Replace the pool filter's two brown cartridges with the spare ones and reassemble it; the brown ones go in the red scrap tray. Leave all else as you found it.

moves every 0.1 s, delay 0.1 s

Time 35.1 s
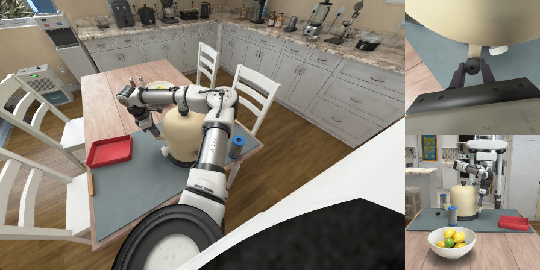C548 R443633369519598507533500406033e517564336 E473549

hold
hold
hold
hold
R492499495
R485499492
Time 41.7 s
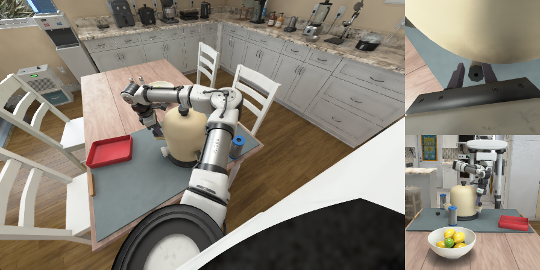C548 R447632372520598507534500406038e520564336 E473549

R493500492
R484500492
R479500492
R479500491
R485500497
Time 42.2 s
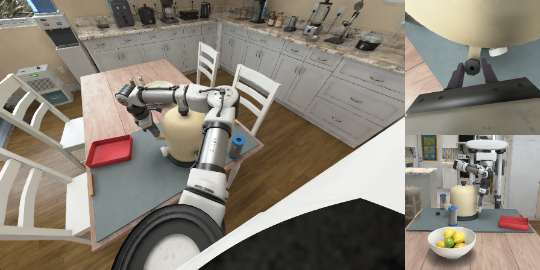C548 R442631368520598508534500406038e516563336 E473549

R494500504
R507500508
R516500507e514496496
R522500509
R521500510
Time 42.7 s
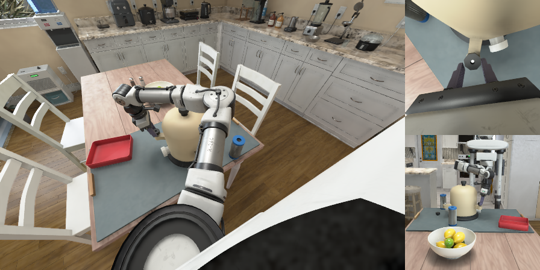C548 R441631369520598507534500406039e515563337 E473549

R514500503
R506500497
R494500493
R484500493
R479500492
